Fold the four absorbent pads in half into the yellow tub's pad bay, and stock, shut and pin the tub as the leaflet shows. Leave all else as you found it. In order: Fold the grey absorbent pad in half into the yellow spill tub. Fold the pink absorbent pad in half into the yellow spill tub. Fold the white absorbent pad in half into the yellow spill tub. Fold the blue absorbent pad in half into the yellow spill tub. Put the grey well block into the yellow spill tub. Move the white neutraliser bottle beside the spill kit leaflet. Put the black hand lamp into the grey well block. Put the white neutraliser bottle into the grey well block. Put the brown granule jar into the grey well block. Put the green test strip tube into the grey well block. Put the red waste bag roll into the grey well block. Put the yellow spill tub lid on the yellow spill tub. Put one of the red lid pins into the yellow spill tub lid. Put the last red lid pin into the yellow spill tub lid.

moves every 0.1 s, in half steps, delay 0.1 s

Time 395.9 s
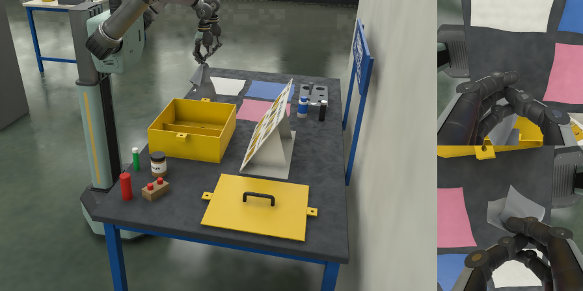C530 R485659750500600500403500525000t500513638i523505641m500524648r477505641e428572699 L494659786500600500597500475000t500502640i523502642m500492648r477504642e454574850

Lt500505502
Li500497501
Lt500495497i500502498m500506497r500503498
R497500497 Lt500491496i500504498m500507497r500504498
R496500491 L499500504t500506501i500490502m500492501r500490502
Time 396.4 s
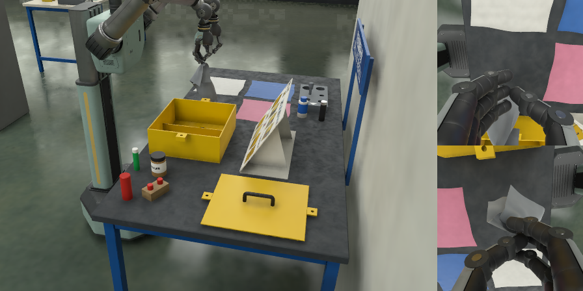C530 R485659750500600500403500525000t500513638i523505641m500524648r477505641e428572699 L494659786500600500597500475000t500508642i523495646m500494648r477497646e454574850

R496498481 L501500513t500533505i500468504m500467503r500465504
R494498464 L503498521t500544504i500453502m500460502r500452502
R492502453 L505498530t500544501m500461499
R493514457 L508502537i500476498m500476497r500476498
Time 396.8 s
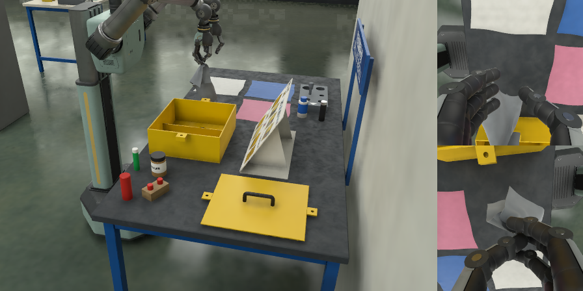C530 R484659746500600500403500525000t500513638i523505641m500524648r477505641e427571696 L495659789500600500597500475040t500528646i523471649m500470651r477471649e454574852

R495530468 L510506539t500515498m500488497r500489498
R498542491 L508510537
R501546513 L505514534
R504544528 L505516534t500501500
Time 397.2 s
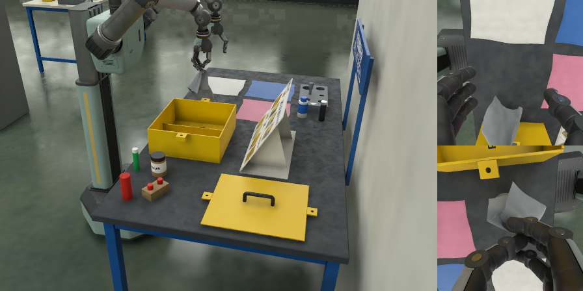C530 R484665739500600500403500525000t500513638i523505641m500524648r477505641e428574690 L497661797500600500597500475090t500554644i523448647m500447648r477448647e453576858

R504538536 L504514536t500500501m500501499
R505534540 L504512538e497506522
R505534542 L503514540e495506521
R504532544 L506514538
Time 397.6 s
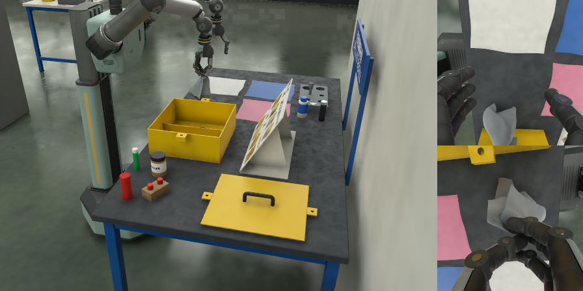C530 R485674747500600500403500525000t500513638i523505641m500524648r477505641e434579695 L498664805500600500597500475090t500555645i523447647m500447647r477447646e452578863

R507532543 L506514538
R507530543 L506514538
R507532543 L504514538
R507532543e521522542 L504514538500500500500
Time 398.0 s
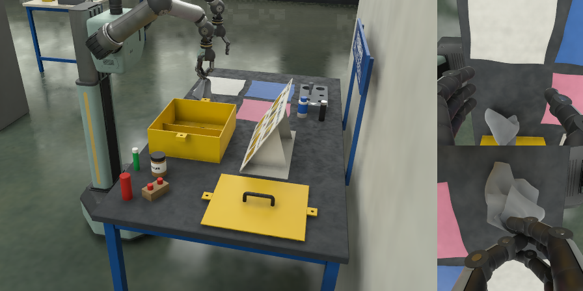C530 R487682756500600500403500525000t500513638i523505641m500524648r477505641e439584703 L500668813500600500597500475090t500555645i523447647m500447647r477447646e451580869

R507532543e519522543 L506514536
R505534542e519526541 L506514536
R506536538 L505514534
R506536536 L505514534
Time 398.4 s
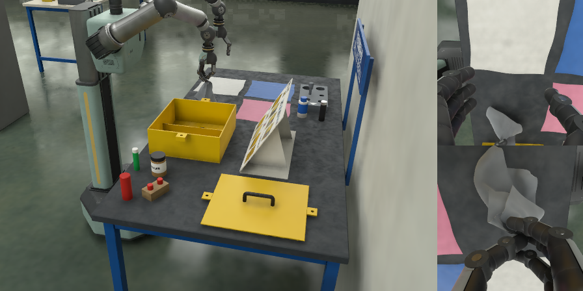C530 R489689766500600500403500525000t500513638i523505641m500524648r477505641e443589711 L502671822500600500597500475090t500555645i523447647m500447647r477447646e450583874

R504538536 L503514531
R505540534 L503514531
R505540534 L504514530
R504540536 L504514530e498506510
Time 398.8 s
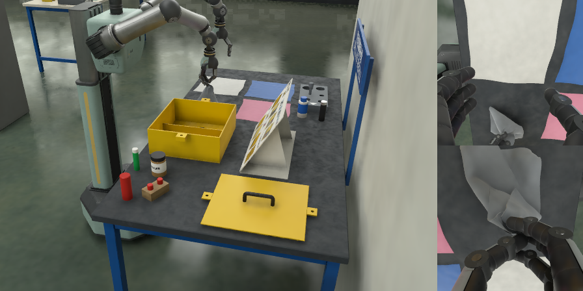C530 R491698774500600500403500525000t500513638i523505641m500524648r477505641e447595719 L503675829500600500597500475090t500555645i523447647m500447647r477447646e449585878

R504538536 L503514531
R504540536 L503514531
R505540534 L503516531
R505536534 L504514530
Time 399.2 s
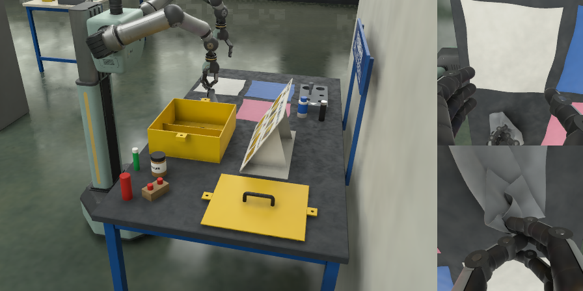C530 R492707782500600500403500525000t500513638i523505641m500524648r477505641e449603728 L505678836500600500597500475090t500555645i523447647m500447647r477447646e448587882

R503534531e509550533 L504512526
R501524521e508542520 L502508519
R500514510e505530513 L500504510
R499506504
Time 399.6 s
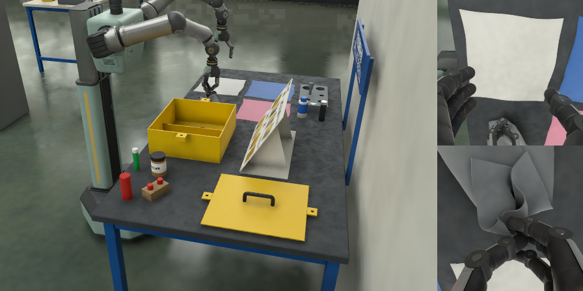C530 R494715789500600500403500525000t500513638i523505641m500524648r477505641e451611734 L506682842500600500597500475090t500555645i523447647m500447647r477447646e447590885

hold
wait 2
L498498500
hold
hold
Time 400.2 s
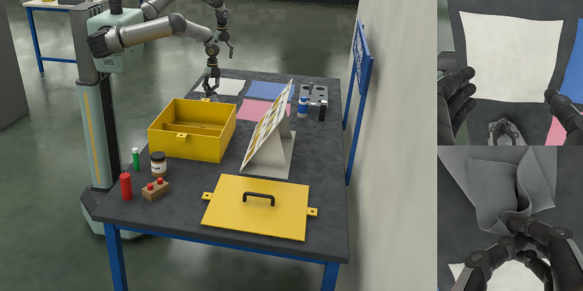C530 R494716789500600500403500525000t500513638i523505641m500524648r477505641e451613734 L506682843500600500597500475090t500555645i523447647m500447647r477447646e447590885

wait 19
Rt500501497i500506502m500484494r500506502
Rt500470508i500525506m500504499r500526506
Rt500442509i500540506m500524499r500540506
Rt500439507i500535504m500528501r500535504
Ri500527500m500526500r500527500
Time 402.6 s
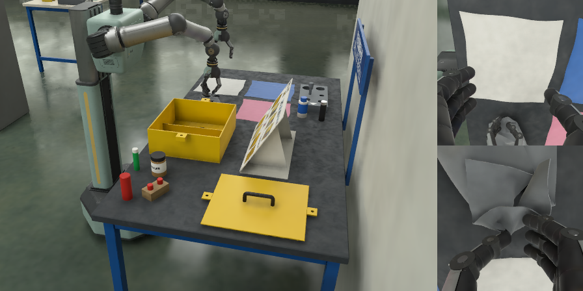C530 R494716789500600500403500525034t500482646i523532648m500534648r477532648e451613734 L506682843500600500597500475090t500555645i523447647m500447647r477447646e447590885

Rt500474498i500516499m500513499r500515499
Ri500509499
Rr500504499
hold
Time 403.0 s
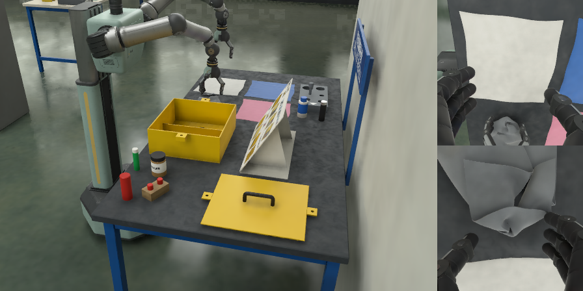C530 R494716789500600500403500525087t500447646i523552647m500552647r477552647e451613734 L506682843500600500597500475090t500555645i523447647m500447647r477447646e447590885

hold
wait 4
R498490502
R498480508
R502462511
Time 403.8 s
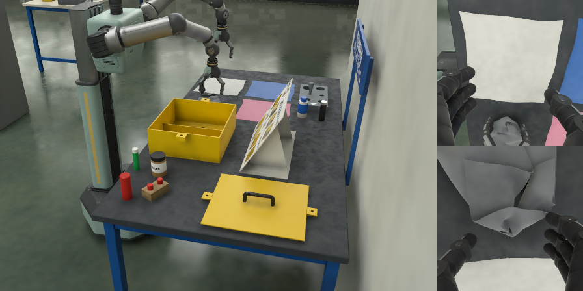C530 R494715790500600500403500525089t500446646i523553647m500553647r477553647e451612735 L506682843500600500597500475090t500555645i523447647m500447647r477447646e447590885

R502444511
R500432502
R496426491
R492428473
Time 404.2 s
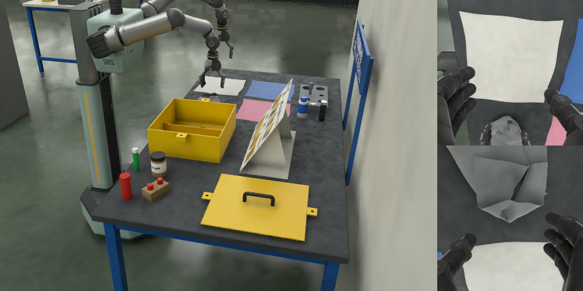C530 R495704792500600500403500525089t500446646i523553647m500553647r477553647e449607736 L506682843500600500597500475090t500555645i523447647m500447647r477447646e447590885

R488434460
R486450445
R482468434
R480476428
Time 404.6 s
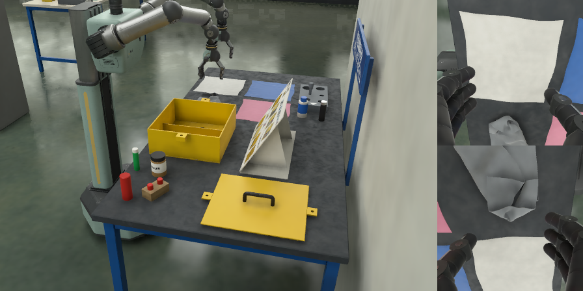C530 R493691784500600500403500525089t500446646i523553647m500553647r477553647e447597727 L506682843500600500597500475090t500555645i523447647m500447647r477447646e447590885

R480480426e490476434
R480480428
R479480432
R484484445
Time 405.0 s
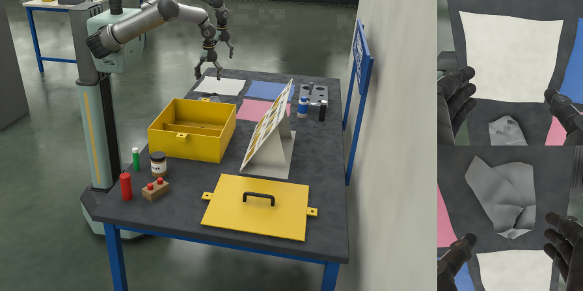C530 R489686769500600500403500525089t500446646i523553647m500553647r477553647e445592711 L506682843500600500597500475090t500555645i523447647m500447647r477447646e447590885

R490490463
R494496482
R495498493
hold
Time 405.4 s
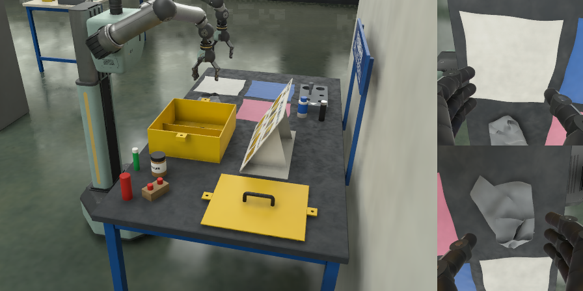C530 R487684760500600500403500525089t500446646i523553647m500553647r477553647e443590703 L506682843500600500597500475090t500555645i523447647m500447647r477447646e447590885

hold
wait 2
R493506496t500503500i500499500m500498500r500497500
R485518493t500507500i500495500m500495500r500494500
R474536486t500510500i500492500m500492500r500491500
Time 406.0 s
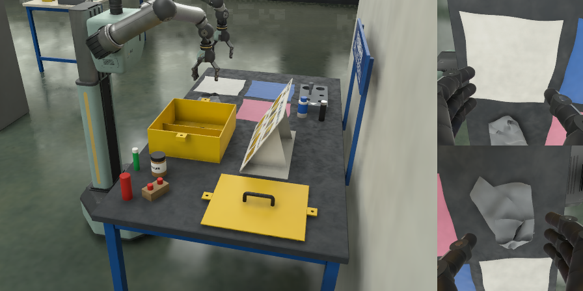C530 R486685760500600500403500525088t500446645i523553647m500552647r477553647e443590702 L506682843500600500597500475090t500555645i523447647m500447647r477447646e447590885

R464550479t500510500i500489500m500490500r500489500
R458558476i500489500m500489500r500495500
R458562476t500505500i500496500m500496500r500495500e506528473
R462560479t500504500i500496500m500496500r500496500
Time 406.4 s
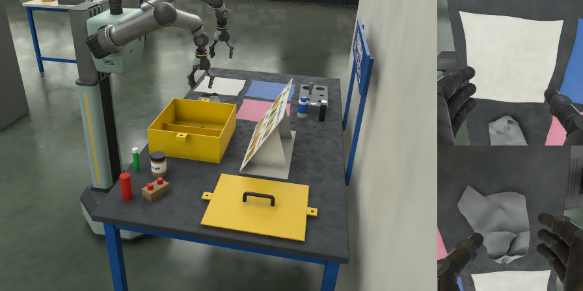C530 R480695756500600500403500525069t500456646i523542647m500542647r477542647e444595697 L506682843500600500597500475090t500555645i523447647m500447647r477447646e447590885

R466556480t500502499i500496499m500496499r500494499
R476548486t500499499i500499500m500499500r500499500
R485544493t500502499i500499500m500499500r500499500
R493538496
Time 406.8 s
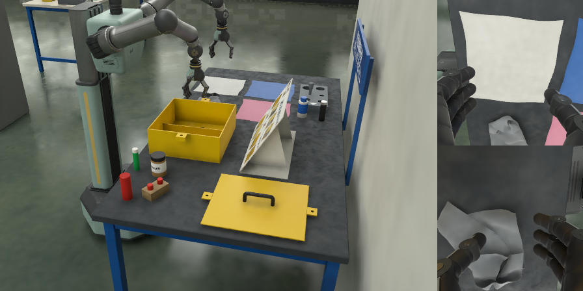C530 R474708753500600500403500525061t500459645i523538646m500538646r477538646e446601693 L506682843500600500597500475090t500555645i523447647m500447647r477447646e447590885

R497528497t500502500
R498520498
R498512500
hold
